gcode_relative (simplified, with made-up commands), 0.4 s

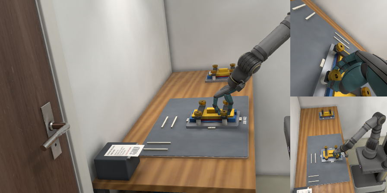R 398 48 833, -2 0 -100, 94 -33 -2, 21, tips 12 22 104, 20 55 105, 5 55 105. Base. Camera 285 1287 1338, 30 -90 -31, -95 -27 -14

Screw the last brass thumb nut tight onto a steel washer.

G91 G1 X-0.1 Y-0.2 Z0.3 A0.1 B-0.4 C-46.1 S6.1
